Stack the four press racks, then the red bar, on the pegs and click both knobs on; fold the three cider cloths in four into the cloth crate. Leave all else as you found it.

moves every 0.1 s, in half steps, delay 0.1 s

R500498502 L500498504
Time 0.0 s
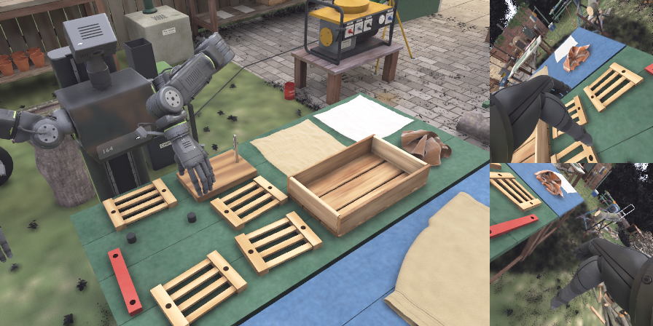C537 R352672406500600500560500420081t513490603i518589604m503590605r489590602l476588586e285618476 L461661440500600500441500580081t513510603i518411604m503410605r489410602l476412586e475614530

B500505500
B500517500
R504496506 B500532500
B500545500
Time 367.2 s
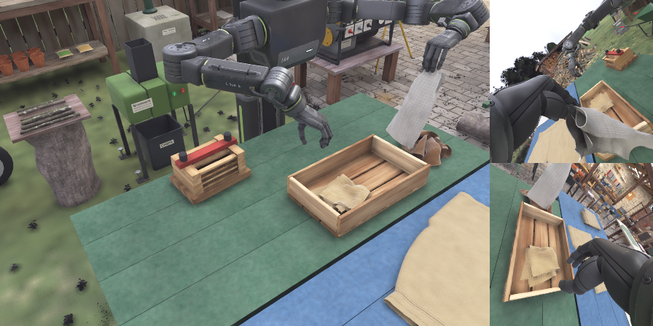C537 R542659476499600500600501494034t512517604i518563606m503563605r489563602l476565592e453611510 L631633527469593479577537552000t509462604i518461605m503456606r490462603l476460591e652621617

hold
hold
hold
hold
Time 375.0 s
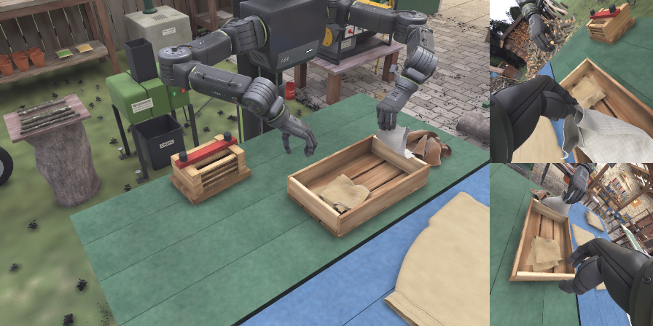C537 R531661469500600500600500503034t512517604i518563606m503563605r489563602l476565592e449614512 L595668502499600500583501555000t509462604i519461605m503455606r490462603l476460591e634624585

L459524482502500496500
L461524482502500496500
L465524484502500496500
L465524484502500496500
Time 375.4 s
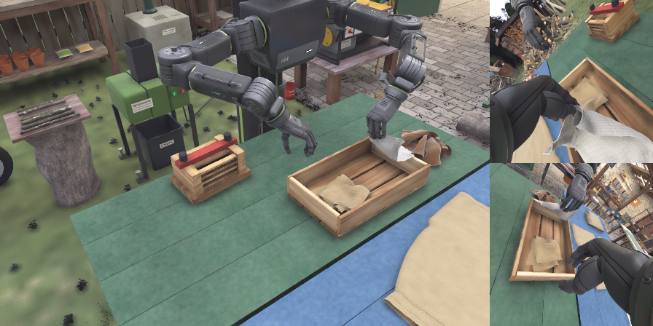C537 R531661469500600500600500503034t512517604i518563606m503563605r489563602l476565592e449614512 L588672498501600501583498555000t509462604i519461605m503455606r490462603l476460591e628626580

L469526486
L471526489500500496500e471504479
L474526491
L476524491
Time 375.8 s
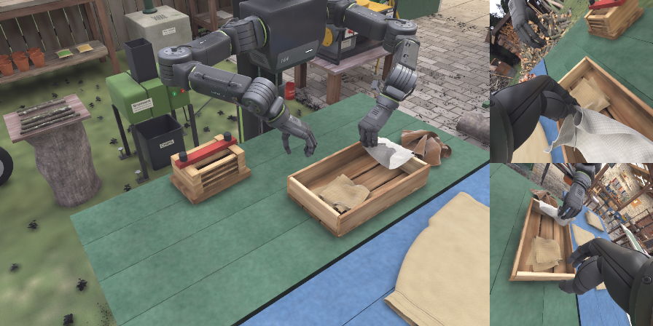C537 R531661469500600500600500503034t512517604i518563606m503563605r489563602l476565592e449614512 L583677495503600503583496555000t509462604i519461605m503455606r490462603l476460591e623627576

L480522493500500498500m502519488
L484518493
L488514497
L492510500
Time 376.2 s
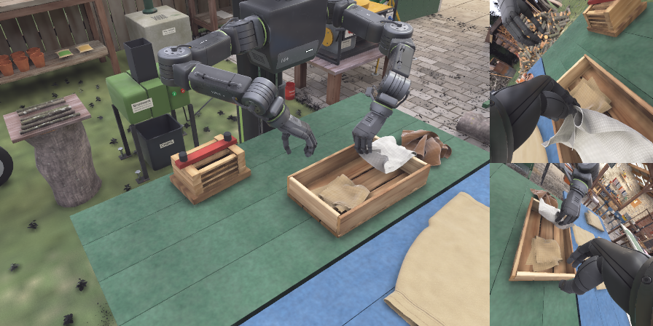C537 R531661469500600500600500503034t512517604i518563606m503563605r489563602l476565592e449614512 L579681494504600503583495555000t509462604i519461605m503455606r490462603l476460591e620629574

L496506502
hold
hold
hold
